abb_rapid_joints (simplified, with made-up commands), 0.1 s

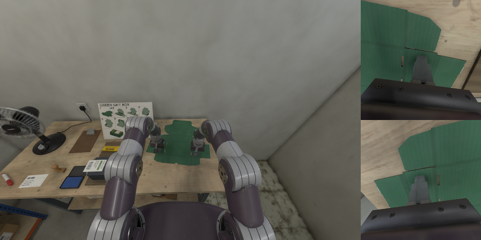R joints -10 50 30 70 0 31 16, 503 -113 15, 0 0 -100, 10 99 0, 0. L joints -2 61 10 78 0 30 -4, 528 168 15, 1 0 -100, 11 99 0, 0. Torso joints 834. Base. Camera 22 1 815, 73 1 -69, 1 -100 0
T_ROB_R: MoveAbsJ [-9.7,49.8,29.9,69.9,-0.3,30.6,16.0], v10, fine, tool0;
T_ROB_R: g_MoveTo 0.0;
T_ROB_L: MoveAbsJ [-2.5,60.8,10.3,78.3,0.2,30.2,-4.2], v10, fine, tool0;
T_ROB_L: g_MoveTo 0.0;
Set_torso [833.9];
Set_base [0.0,0.0,0.0];

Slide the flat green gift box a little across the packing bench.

T_ROB_R: MoveAbsJ [-9.1,48.0,31.3,72.2,-0.2,29.1,14.2], v100, fine, tool0;
T_ROB_R: g_MoveTo 0.2;
T_ROB_L: MoveAbsJ [-3.4,58.2,12.2,82.1,0.2,27.4,-2.3], v200, fine, tool0;
T_ROB_L: g_MoveTo 0.4;
Set_torso [833.0];
Set_base [0.2,0.1,0.0];
